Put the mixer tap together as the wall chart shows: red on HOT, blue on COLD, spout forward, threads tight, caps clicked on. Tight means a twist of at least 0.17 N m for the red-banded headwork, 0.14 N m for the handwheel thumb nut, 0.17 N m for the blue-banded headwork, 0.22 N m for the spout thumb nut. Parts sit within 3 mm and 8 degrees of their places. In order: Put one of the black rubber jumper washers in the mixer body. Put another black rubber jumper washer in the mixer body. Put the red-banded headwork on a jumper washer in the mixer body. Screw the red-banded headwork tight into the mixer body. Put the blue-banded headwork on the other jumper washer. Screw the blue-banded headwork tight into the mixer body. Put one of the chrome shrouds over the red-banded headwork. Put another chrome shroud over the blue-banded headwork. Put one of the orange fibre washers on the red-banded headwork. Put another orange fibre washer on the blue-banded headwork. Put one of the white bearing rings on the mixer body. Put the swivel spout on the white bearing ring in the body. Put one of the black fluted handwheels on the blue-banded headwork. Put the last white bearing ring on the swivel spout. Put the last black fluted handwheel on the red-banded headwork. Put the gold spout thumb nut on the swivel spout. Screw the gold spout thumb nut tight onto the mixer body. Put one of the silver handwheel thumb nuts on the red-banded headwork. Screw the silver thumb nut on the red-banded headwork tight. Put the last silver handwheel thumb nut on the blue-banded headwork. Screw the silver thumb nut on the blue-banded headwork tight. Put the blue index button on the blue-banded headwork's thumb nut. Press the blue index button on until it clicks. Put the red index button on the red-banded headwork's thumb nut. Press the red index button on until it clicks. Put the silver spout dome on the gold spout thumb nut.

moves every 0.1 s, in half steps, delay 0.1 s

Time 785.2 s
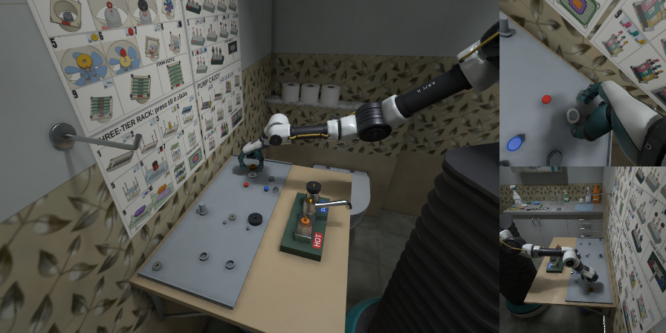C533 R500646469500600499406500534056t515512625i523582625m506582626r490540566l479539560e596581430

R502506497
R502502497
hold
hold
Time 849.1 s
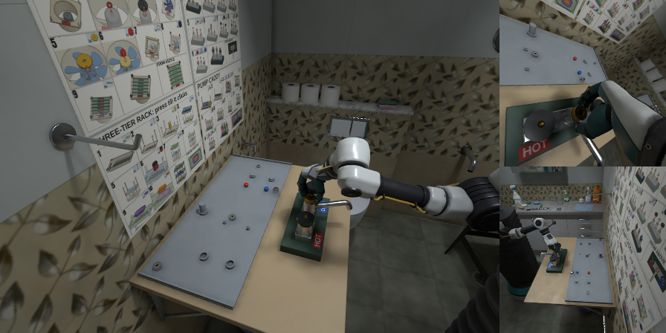C533 R546627399500600500443500582034t515522624i524571625m506572626r490543560l478540554e633599356

R501496498499390502500r500498504l500500502
R501496496499392502500r500498504
R501496496499394502500l500500502
R501496498498398499500l500500502
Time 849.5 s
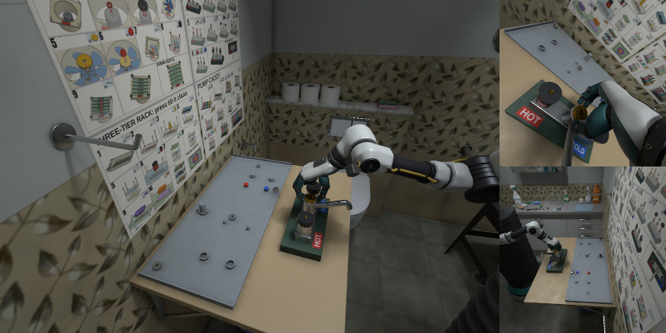C533 R546627398500600501401500515035t515522624i524572626m507572625r490541565l478540557e645597375

R500496500498400499500r500500501
R500496500497402500500l500500502
R500496500497404500500l501500501
R500494500498402499500
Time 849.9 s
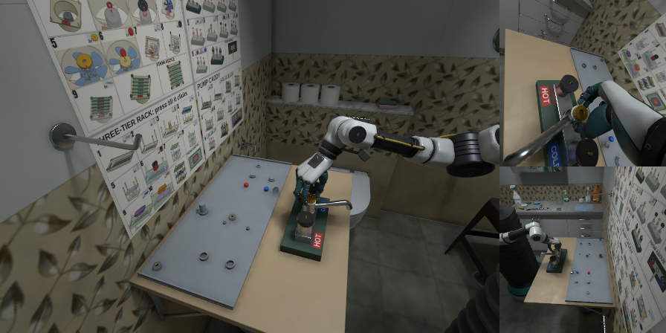C533 R546627399500600501417501445035t515522624i524572626m507572625r490541566l478539559e642587389

R500494500498400499500
R500496497498398499500
R501496496498406499500
R502492494498438499500
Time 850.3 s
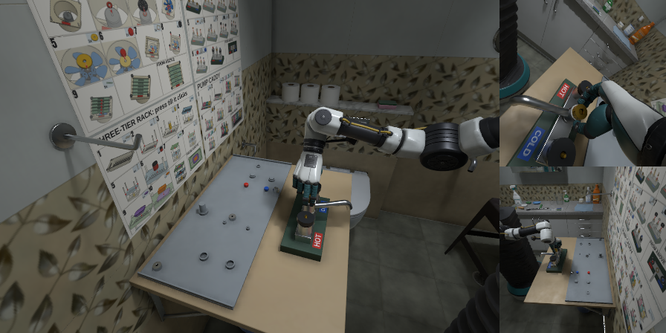C533 R545628399499600501475500403035t515522624i524572626m507572625r490541566l479539559e622580387

R504492495500476497500
hold
R504496498500500500500
hold
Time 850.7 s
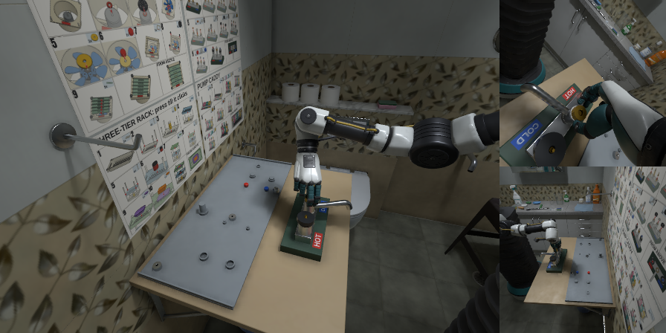C533 R546627399500600500493500400035t515522624i524572626m507572625r490541566l479539559e612575384

Rt500504501i500494500m500495500
hold
R502494497500504500500t500504500i500494500m500494500
R504494498500514500500t500501500i500493500m500494500
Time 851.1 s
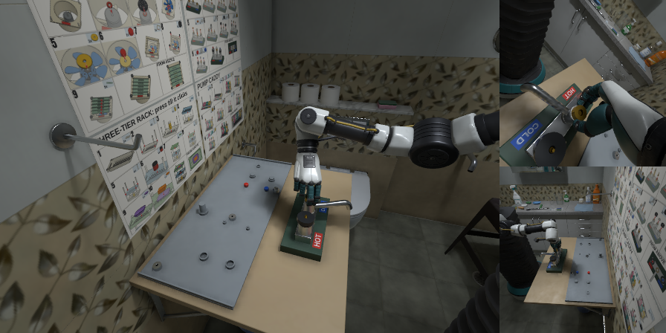C533 R545627399500600500493500400029t515524625i524567626m507568626r490541566l479539559e612575384

R504496498500526500500i500499500m500494500
R503496500500546500500t501506499i499496499m500498499
R503498500500568500500t502519495i498491497m499494497r500500498l500500499
R503498500500586500500t504530490i498486495m499489494r500500497l500500497
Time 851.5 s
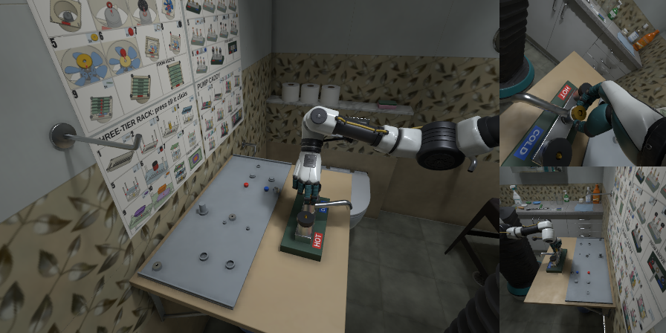C533 R545627399500600500467500405026t514524625i524565626m507565626r490541566l479539559e619578387

R504496498500598500500t505533488i498483494m499486494
R502496497500600500500t506532488i497482494m500485494r500500497
R502496497499600502500r500500497l501501498
R502496494500600503500t508531488l501501498
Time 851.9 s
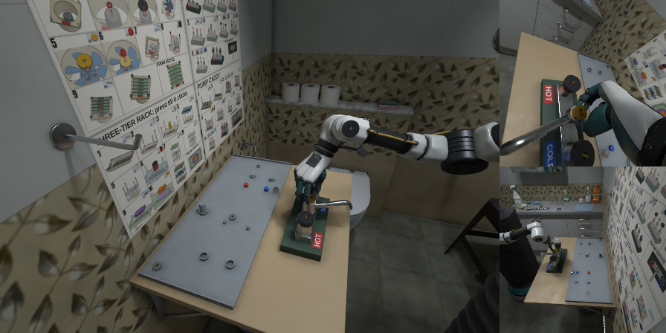C533 R546627399501600500414501449022t512527624i524565626m507564625r490540563l479540556e638586390

R502496494502600501500r500500497l501501498
R501496496500604500500l500500498
R501496496500606500500r500500497l500500498
R501496496500608500500
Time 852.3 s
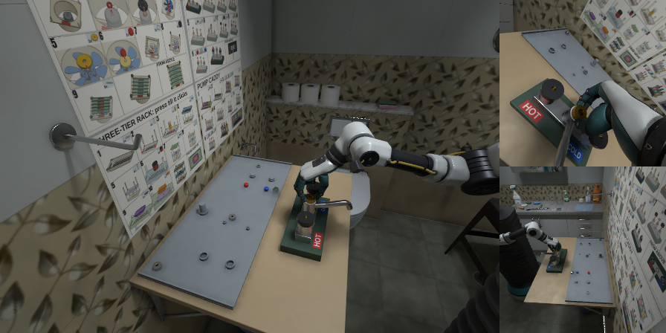C533 R546627399500600499402500520023t513527624i524565626m507565625r490540560l479541554e646595380

R501496496500612500500t508531488m498485493r500501498l500501498
R501496496501616498500
R499494494503584500500
R501494496503538500500t511531488r499501499
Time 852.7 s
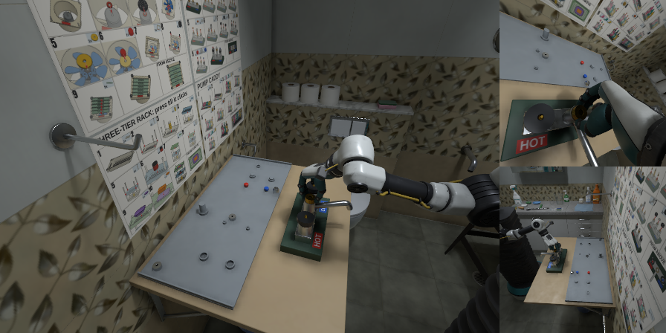C533 R546627399499600499446500584022t510528624i524565626m505565625r490541557l479541552e636600360

hold
R502494497t515531489m500484493
R502494497501504498500t516531489r500501499
R502494497501522498500
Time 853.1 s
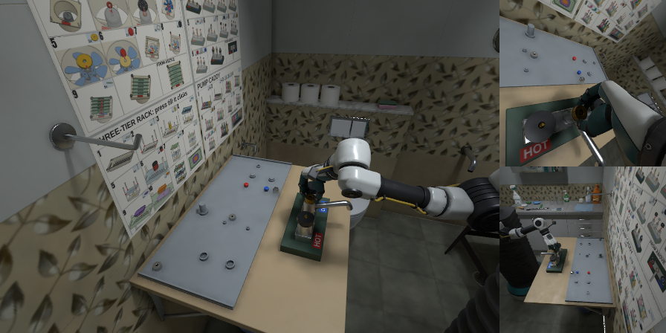C533 R546627399499600500453500588022t509528624i524564626m505565625r490542557l478541551e633600356

R500494497498548499500
R498496496498578499500
R498496496500604500500
R500496497500620500500
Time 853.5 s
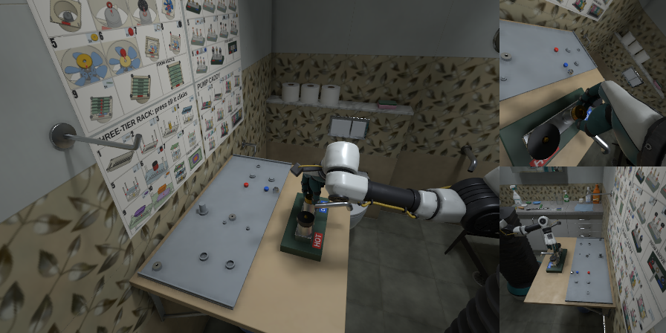C533 R546627399500600499492501600022t510528624i524564626m506565625r490542556l478541551e626597353

R501496496500624500500t518531488
R501494496501590498500t522531488i496481493m500484493
R495492496500542500500t524529488i496480492m500488495
Rt513526490i497483494
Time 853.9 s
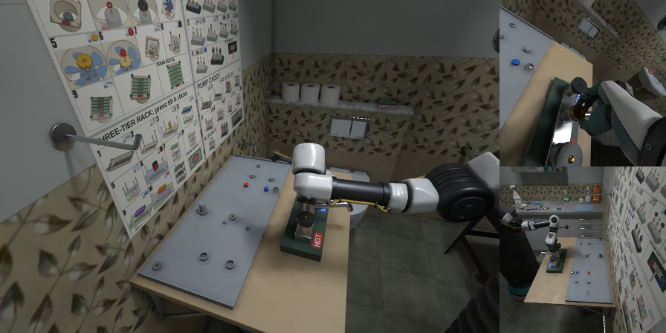C533 R547628398500600500557500582016t505532623i525565626m505561624r490542556l478541551e608586352

R492492501
hold
Rt513519494i496486495m500493497r500500501l500500501
Rt511505499i498496498m501501499r500499502
Rt511491502i499505499m501509501r500499505l500499505
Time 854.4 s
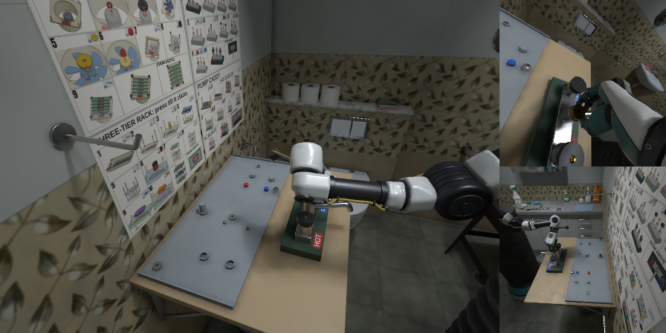C533 R547628398501600500561500580013t503535621i525565626m505561624r490542556l478541551e607585352

Rt511487503i499507500m501511502r500498508l501498507
R492492501502500501500t513486503i499506500m501510502
R500496500t509491502i499504500r500499505
Rt502497501i499501500m500501500
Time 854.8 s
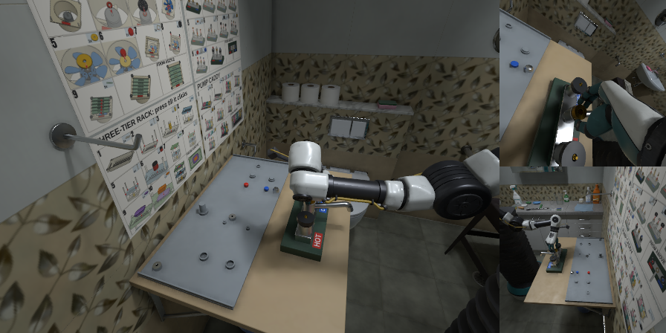C533 R545627399500600500561500580034t514523624i524571626m506571626r490540564l479540558e606585352

Rt499501500l500500501
R502496497499484502500i500499500
R501496498500460500500
R501496498500434500500
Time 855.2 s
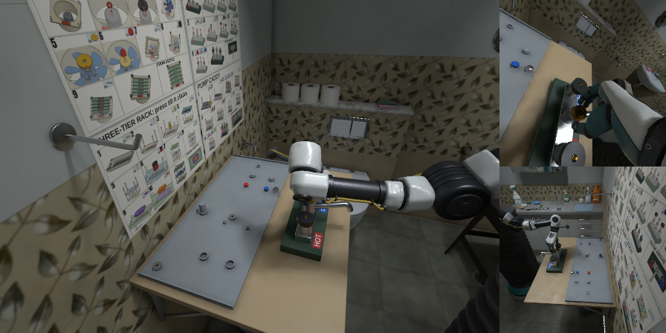C533 R545627399500600500557500582037t515521625i523572625m506573626r490540566l479539559e607586352

R501494498500414500500
R504492498502402501500
R504492498502400501500
R503492500500400500500
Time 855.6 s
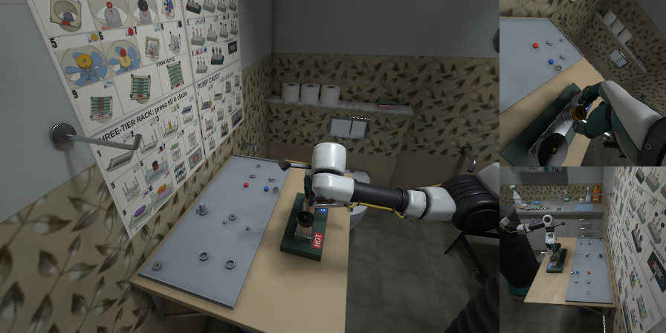C533 R546626399500600500502500600036t515521625i524572625m506573626r490540566l479539560e621595351

R501492498500400500500
R500492497499400502500
R500494497499398502500
R501494498499398502500
